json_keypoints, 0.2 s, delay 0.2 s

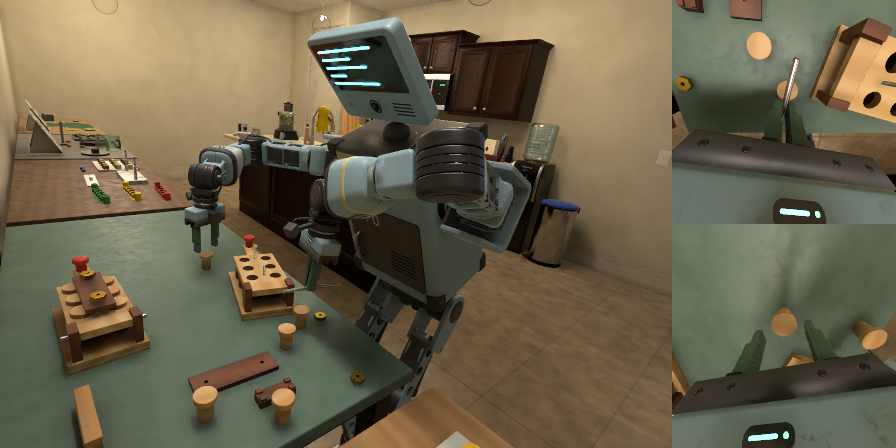R 450 -367 79, 0 0 -100, -93 -37 0, 55. L 368 39 117, 14 -3 -99, -23 -97 0, 7. Base. Camera 831 620 512, -64 -71 -31, -76 64 10
{"right": {"points": [449.8, -366.1, 198.7, 484.6, -352.7, 78.7, 415.3, -380.5, 78.7]}, "left": {"points": [350.7, 42.8, 235.9, 364.7, 25.8, 117.2, 370.8, 51.8, 117.2]}, "base": [0.0, 0.0, 0.000]}

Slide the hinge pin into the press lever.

{"right": {"points": [449.7, -366.3, 198.8, 484.6, -352.8, 78.8, 415.3, -380.7, 78.9]}, "left": {"points": [281.9, -11.8, 248.7, 294.9, -26.3, 129.8, 300.7, -6.7, 129.8]}}
